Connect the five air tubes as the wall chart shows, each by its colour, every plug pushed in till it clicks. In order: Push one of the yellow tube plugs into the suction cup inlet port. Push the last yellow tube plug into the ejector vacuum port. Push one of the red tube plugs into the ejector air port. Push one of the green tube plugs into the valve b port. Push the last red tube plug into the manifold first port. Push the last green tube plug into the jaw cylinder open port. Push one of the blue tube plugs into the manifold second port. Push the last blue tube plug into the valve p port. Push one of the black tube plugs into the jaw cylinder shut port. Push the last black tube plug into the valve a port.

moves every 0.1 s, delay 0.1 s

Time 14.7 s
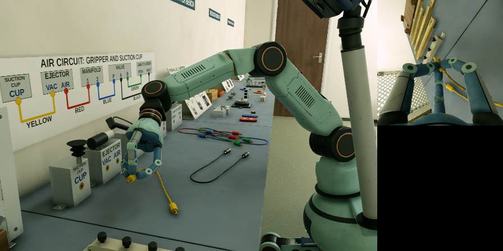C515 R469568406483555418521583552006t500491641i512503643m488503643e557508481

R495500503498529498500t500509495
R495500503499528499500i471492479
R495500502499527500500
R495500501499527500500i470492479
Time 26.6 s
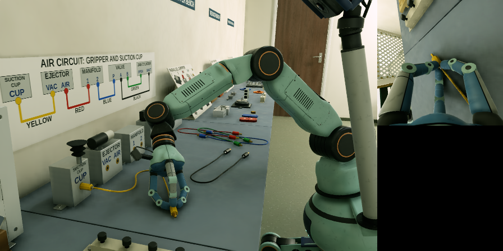C515 R491588407518565427484576563006t500488643i510504643m490503643e554511479

Ri492497496m508498496
Rt500505498i491497495m509497495
Ri490496495m510497495
Rt500506497i489496494m511496494
Rt500507496i488495493m512496493
Rt500508496i487495492m513495492
Ri486494492m514494492
Rt500509496i485494491m515494491
Rt500505498i492497496m508497496
R500500500t500500499i500500499m500500499
Rt500498500i502501500m498501500
R500499499t500496500i503502500m497502500
R501498496500501500500m497502500
R501498494500502500500i502502500m497502500
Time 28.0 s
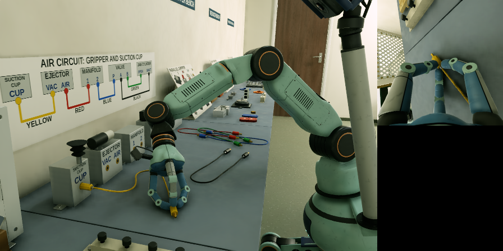C515 R491588407518565426484576564012t500485643i513505643m488505643e554511479

R501499494t500498501i503502501m497502501
R501501494500501500500t500497502i503503502m497503502
R501502496500501500500
R500502499
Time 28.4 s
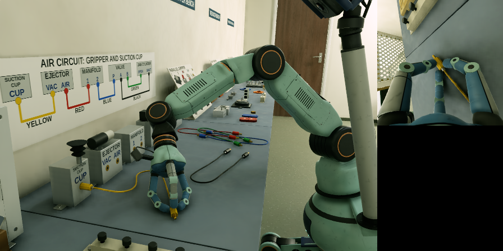C515 R491588405516565426485576564017t500483645i515507644m485506644e555511478

R500503499i502502501m498503501
Rt500499501i503504502m497504502
Rt500502499i497501500m503501500
R500503500t500509496i489496495m511496495
Rt500516493i481491490m519492490
hold
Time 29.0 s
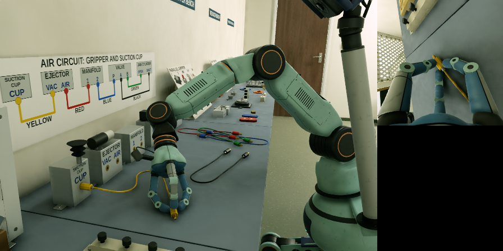C515 R491588404516566426485576564013t500485644i513505644m487505644e555511478

Rt500506498i490496496m510497496
Rt500500501i498500500m503501500
Rt500497502i501502502m499503502
Rt500498501i500502501m500502501
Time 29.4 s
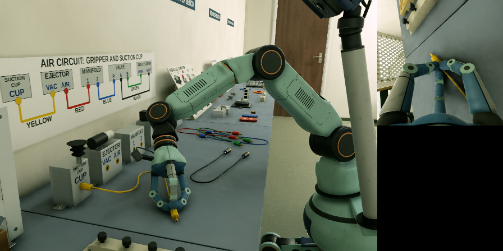C515 R491588405516565426485576564003t500489643i509503643m491503643e555511478

Rt500499501
R500503499
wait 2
R500502499m500502501
R500501499t500496502i504504502m496504503
R500500499t500492502i508507503m492507503
R500499500t500490502i510507503m490508503
Rt500492501i509506502m490507502
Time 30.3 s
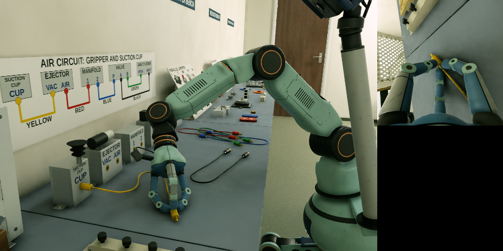C515 R491588404516565426486576564014t500483646i513506645m487506644e555511478

R500501500i508506502m492507502
Ri507506502m493506502
Rm493507503
R500502498i506506502
R500502496m494507503
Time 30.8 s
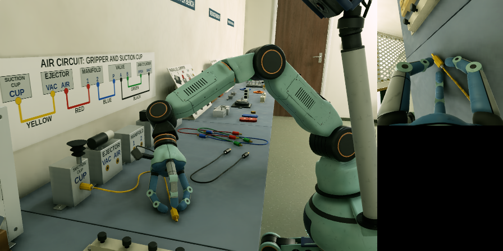C515 R491587404516565426485576564027t500477646i519509645m481509645e555510478

R501503493i505506502m494507503
R501503491i503504501m497505502
R501504492500499499500t500504499i496499499m504500499
R501505494t500508497i489495496m511496496
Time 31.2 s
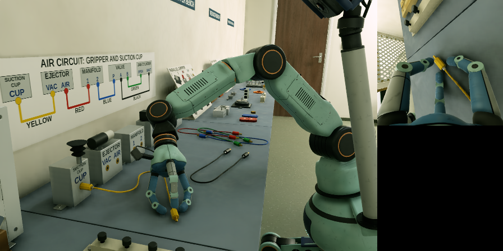C515 R491587402516566426485575564031t500477646i522511646m479510646e555511477

R500506496t500512495i484492493m516493493
R500504498t500510496
Rt500493503i505505504m494505504
Rt500489505i507508505m492508505
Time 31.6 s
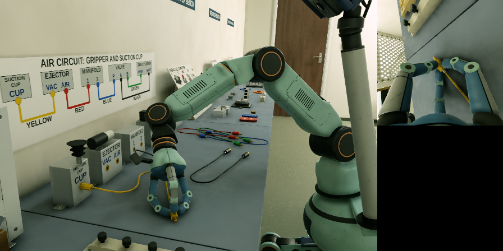C515 R491588401517565426486576564011t500488642i514505643m487505643e554512477

Rt500490504i507509505m491509505
Rt500497501i507509504m492509504
Ri507509504m492510504
Ri507510504m492510504
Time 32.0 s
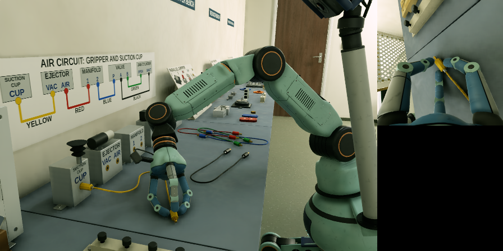C515 R491588401517565426485576564023t500477647i516507645m483507645e554511477

Rt500501500i507510504m492511504
Ri508510504m492511504
Ri508511503m492511504
Ri508511503m492512504
Ri508512503
Rm492513503
R500504498i507512503
R501503497m492513503
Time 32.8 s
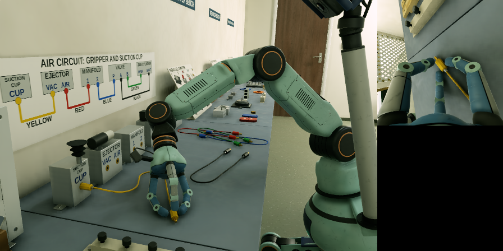C515 R491587401517565426485576563026t500479647i518509647m482509646e555511477

Rm492513503
R500506498t500504500i500503502m499504502
R500507498t500506498i494496498m505497498
R500508498t500512495i486491493m514491493
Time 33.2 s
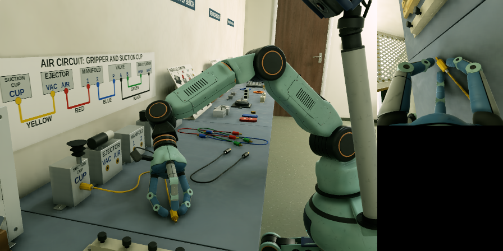C515 R491587400517565426485576564027t500480647i518512647m482511647e555511476

Rt500518491i477487486m524488486
R500503500t500520488i474487481m526487481
Rt500515490i474488481m526488482
Rt500515491i474489482
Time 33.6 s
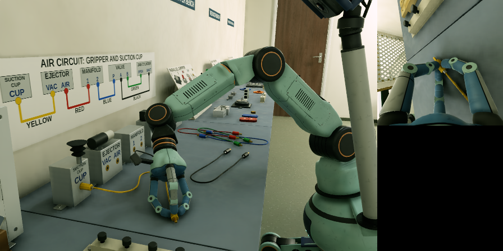C515 R492588400517565426485576564008t500490643i512504643m488504643e554512476

Rt500514492m525490483
Ri474490482
Rm526490482
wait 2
R500498501t500514491i473490481m527490481
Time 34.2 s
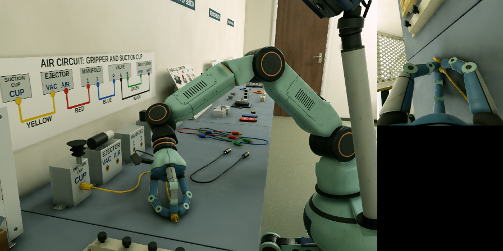C515 R492588400517565426486576563007t500491642i512503643m488503643e554512476

R500493501
R500481502
R500469503500499501500t500513492i472490480
R499463505501498503500
